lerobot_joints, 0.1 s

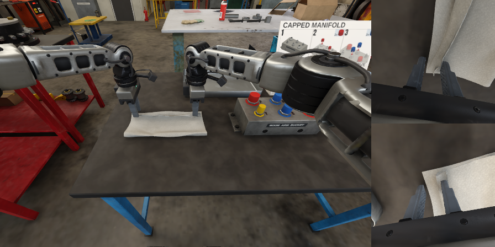R joints 89 5 -95 51 -87 85 -46, 560 -36 21, -1 0 -100, -100 -3 1, 28. L joints 96 29 -106 69 -80 79 -50, 553 191 21, 0 -1 -100, -100 -3 0, 28. Torso joints 387. Base. Head 0 45. Camera 121 0 383, 71 0 -71, 0 -100 0
{"right_j1.pos": 88.9, "right_j2.pos": 5.2, "right_j3.pos": -95.2, "right_j4.pos": 51.4, "right_j5.pos": -87.2, "right_j6.pos": 85.4, "right_j7.pos": -45.9, "right_grip.pos": 25, "left_j1.pos": 95.6, "left_j2.pos": 29.4, "left_j3.pos": -106.5, "left_j4.pos": 68.9, "left_j5.pos": -80.0, "left_j6.pos": 78.9, "left_j7.pos": -50.3, "left_grip.pos": 25, "t1.pos": 387.0, "forward.pos": 0.0, "left.pos": 0.0, "turn_left.pos": 0.0, "pan.pos": 0.0, "tilt.pos": 44.9}

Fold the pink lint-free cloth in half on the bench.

{"right_j1.pos": 88.8, "right_j2.pos": 1.0, "right_j3.pos": -94.9, "right_j4.pos": 41.8, "right_j5.pos": -87.0, "right_j6.pos": 85.9, "right_j7.pos": -51.3, "right_grip.pos": 25, "left_j1.pos": 94.9, "left_j2.pos": 26.5, "left_j3.pos": -105.8, "left_j4.pos": 62.4, "left_j5.pos": -79.4, "left_j6.pos": 79.9, "left_j7.pos": -53.8, "left_grip.pos": 25, "t1.pos": 387.0, "forward.pos": 0.2, "left.pos": 0.0, "turn_left.pos": 0.0, "pan.pos": 0.0, "tilt.pos": 44.9}
